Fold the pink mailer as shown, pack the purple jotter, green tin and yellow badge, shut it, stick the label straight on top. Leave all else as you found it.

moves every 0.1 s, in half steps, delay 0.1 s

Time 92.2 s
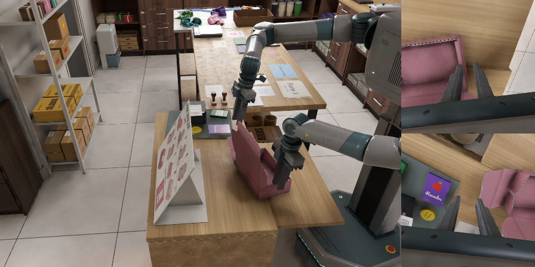C535 R536703556484598494534500406035e573632641 L568716469489599498534501406024e641638418

hold
hold
R501498498
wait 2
R500526509e504506506
R498554519
R499580521
R499590515
R501592503
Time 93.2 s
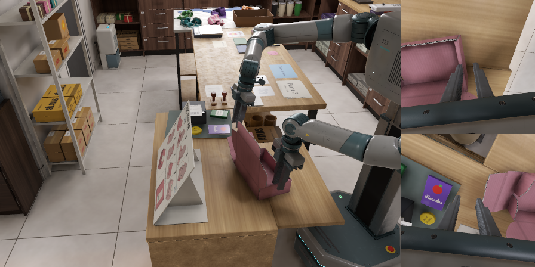C535 R536709558484599494534500406035e574634642 L568716469489599498534501406024e641638418

R503588493
R509558476
R515520459e492514465
R520480439e484494455
R523456429e479484446
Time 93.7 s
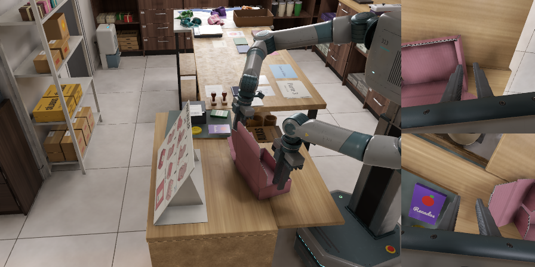C535 R537724556484599494534500406035e575642639 L568716469489599498534501406024e641638418

R527444420e477478440
R529440416500500500500
R529440416
R532444415
R532456411
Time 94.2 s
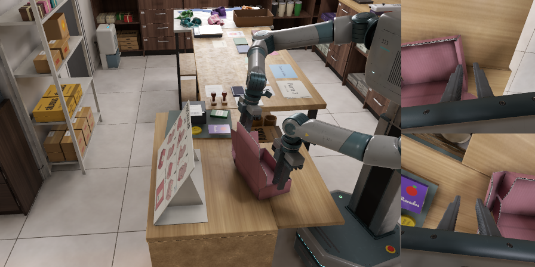C535 R542713542484598493534499406035e571638628 L568716469489599498534501406024e641638418

R533472407498500499500
R530496414488498497500
R526518428477498491515
R519536447469498490500
R515546459472498489520
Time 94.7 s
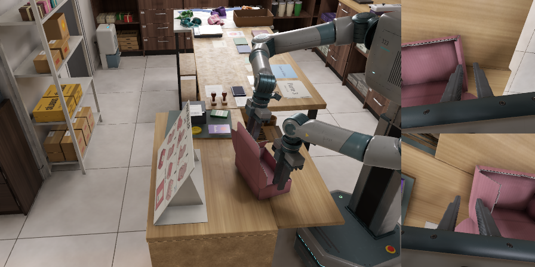C535 R548709524485598489534495406036e569638616 L568716469489599498534501406023e641638418

R511550468485498495500e510536498
R510554474500500500492e505524471
R509554482517500506500
R503554493529502509497
R500550500526502510500
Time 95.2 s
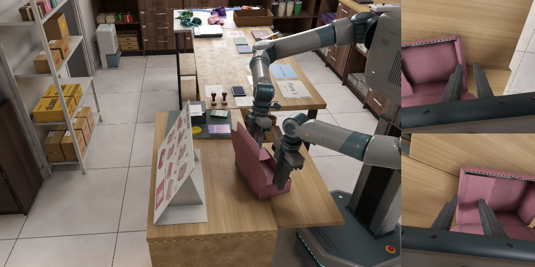C535 R551719518488597481534486407048e571645614 L568716469489599498534501406024e641638418

R498544504519502507496
R497532510
R496520513505500503490
R493506519504500502485
R495500515502500501490
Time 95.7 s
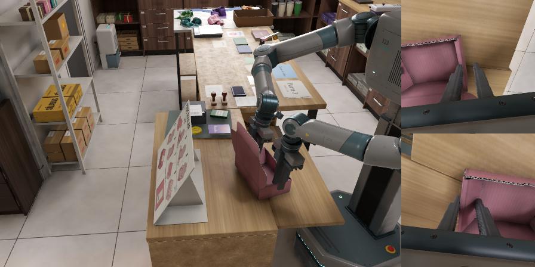C535 R550726519484598494533499406033e571647606 L568716469489599498534501406024e641638418

R497498512500500500490
R496496509500500500490
R497498507
hold
hold
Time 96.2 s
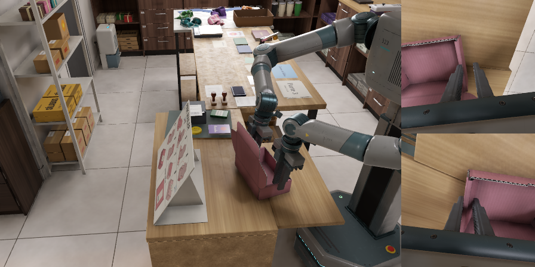C535 R550725520484598492533498406020e571647609 L568716469489599498534502406024e641638418

R497500505504500502490
R497500505504500502490
R498500504504500502491
R498500504504500502491
R499498502504500502492
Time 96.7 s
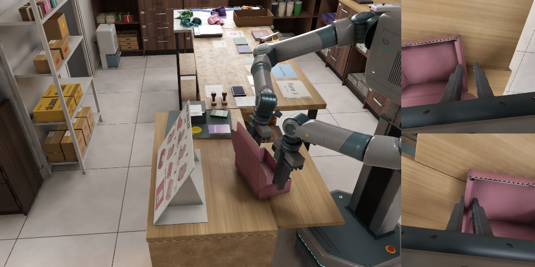C535 R549725521484598492533498406016e571646609 L568716469489599498534502406024e641638418

R499498502504498502492
R500498500504498502493
R500500500504498502493
R501500498502500501494
R501500498502500501494
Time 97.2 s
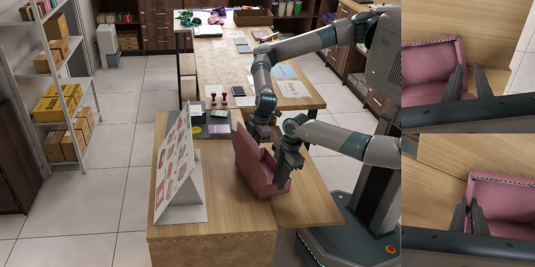C535 R549725521484598493534499406011e571646609 L568716469489599498534501406024e641638418

hold
hold
hold
R502514496
R502526496
R502530496
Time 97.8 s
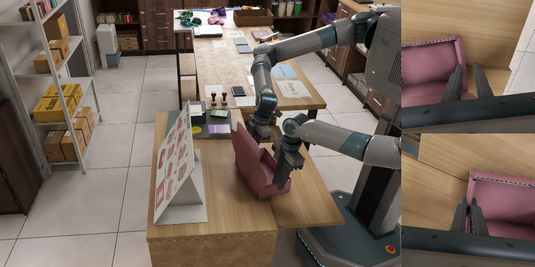C535 R549725522484598494533500406008e571646609 L568716469489599498534501406024e641638418

R502534496
R502538496
R502538496
R502542496
R502542496
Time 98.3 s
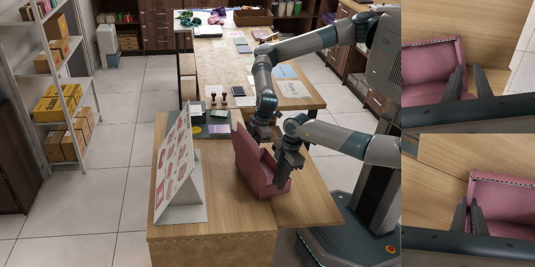C535 R549726522483598494533500406009e572647608 L568716469489599497534501406024e641638419

R502546496
R502548496
R502552496
R504544497
R504536497
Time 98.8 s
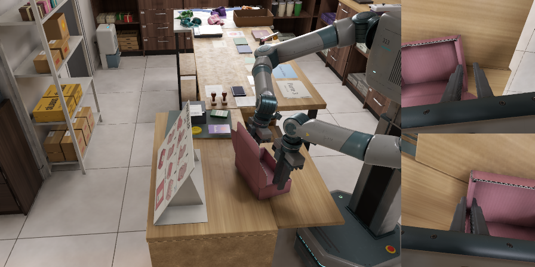C535 R549728522483598494533500406009e572648608 L568716469489599497534501406024e641638419

hold
hold
hold
R504524495499500497505 L504506500
R504514495499500497515 L504486500
R504508495 L504464500
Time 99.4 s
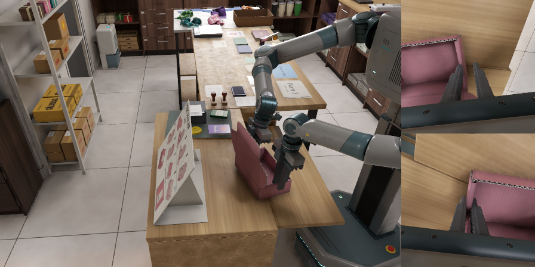C535 R549729521482598494533500406009e572649608 L568716469489599497534501406024e641638419

R504498495500500496500e497492496 L504444495498504499500
R507466499503500490500 L514440471499516502500
R504428500504500487500 L526448446500532504506e543462452
R504398502504500487500 L533458431503558508500
R504402506 L534464430506578510506
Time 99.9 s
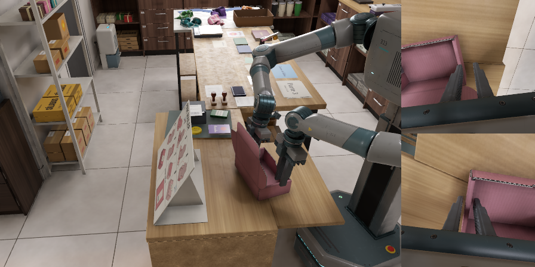C535 R549725521486599495534500406024e571645607 L569708465489599497528500404028e644633414

R499438517 L529470434507594512500
R494480526 L526470437507600512504
R492518525 L522466444507602514500
R497538516 L519456451505602513504
R499538506 L515444465507602514500e535478477
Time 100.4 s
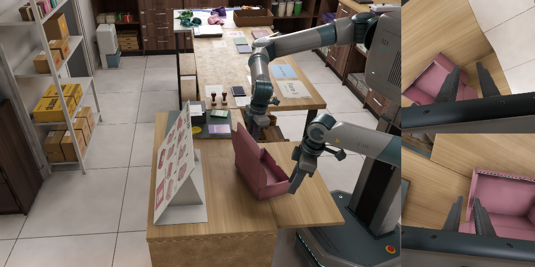C535 R548714524490599496533500406024e569639610 L575701451483598511466505406038e660629402

R501520503 L511436477507602514504e520474485
R500484504 L506430487507602514500
R502444510e491466505 L501432498505598513504
R504422537 L499450502504570511500
R504418571499502502500 L503468504502540505500
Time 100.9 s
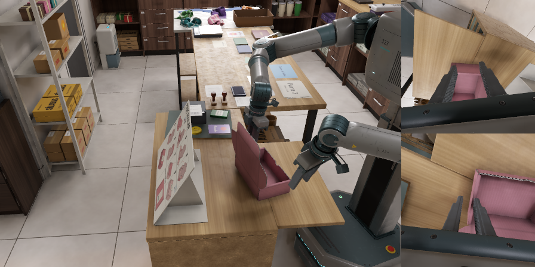C535 R548714524491600496534499406024e570640611 L577689446487596526413502451050e665624398

R498448606499506502500
R481472624499514502504
R461492628500518500500
R445500624500522500522e520490592
R432504618502524501500e520490578 L499502502
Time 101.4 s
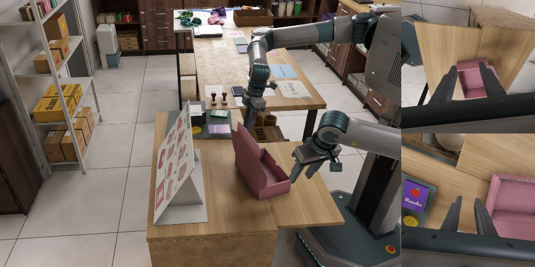C535 R545703543489599496528499404028e571634629 L577685446490595529406500467050e665623398

R424506612501524503522e519490567
R418514607501524503500e520500556
R416524602500524504522e517504544
R417542595500522504500
R425556586500520504509
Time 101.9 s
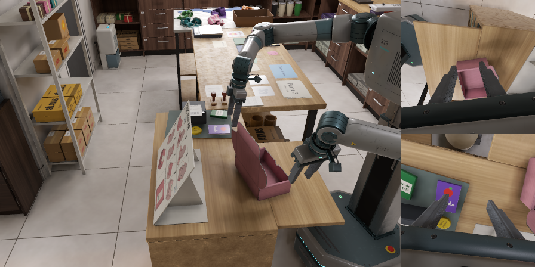C535 R530706565488599498512500401095e575632644 L577685446490595529406500467050e664623399

R449546560
R474528532
hold
hold
hold
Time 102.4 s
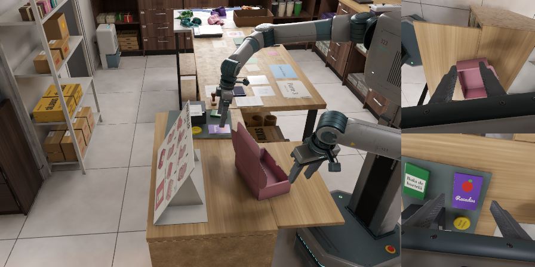C535 R519714577486599499503500400104e577635647 L577685446490595529406500467050e664623399

hold
R502498501
hold
hold
hold
R504496502 L504498500
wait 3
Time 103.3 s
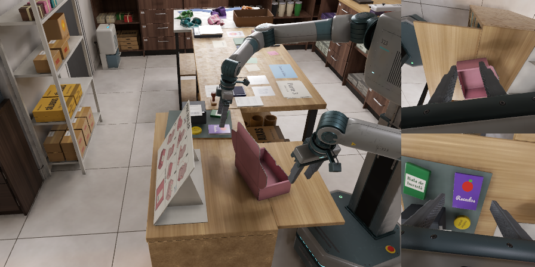C535 R519713577486599499503500400104e577635647 L577685446490595529406500467050e664623398

R498536504
R492570507
R491590509
R492578507 L502498501
R498548504500500500500
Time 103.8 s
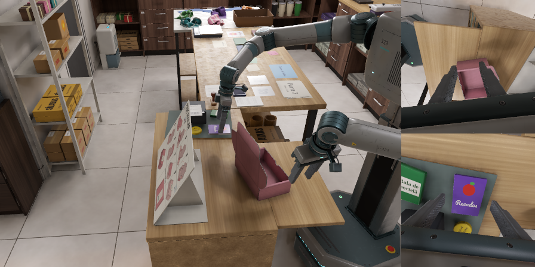C535 R518724578486599499503500400104e577639646 L577685446490595529406500467050e665623398

R502522501
hold
hold
R502498501500500500495
hold
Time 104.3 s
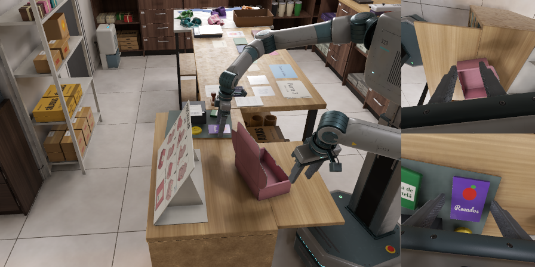C535 R518728578486599499503500400104e578642645 L577685446490595529406500467050e665623398

R500498500500500500495
hold
R502498501499500502495
hold
R504498502500500500495
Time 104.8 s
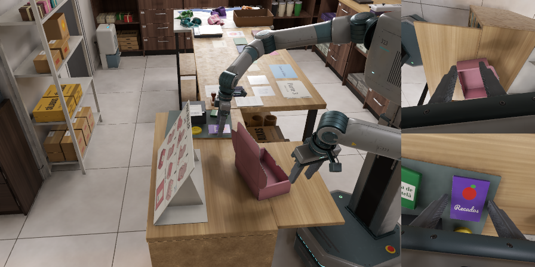C535 R518728578486599499503500400090e578642645 L577685446490595529406500467050e665623398

R502498501
R502498501500500500495
hold
R502498501500500500495
hold
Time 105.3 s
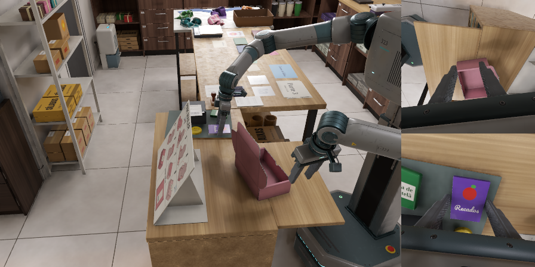C535 R518728578486599499503500400075e578642645 L577685446490595529406500467050e665623398

R502498501500500500495
hold
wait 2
R511454501500500500495e495472506
R520410501
R529374494500498500500
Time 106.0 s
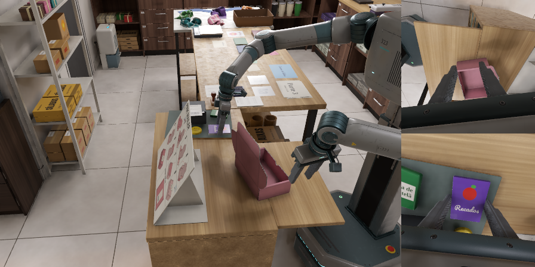C535 R518728578486599499503500400073e578642645 L577685446490595529406500467050e665623398

R542370482500494500500
R555396455500490500500
R568430426501486498500
R578468402501484498500e478494449
R579492389501482498500e475506432
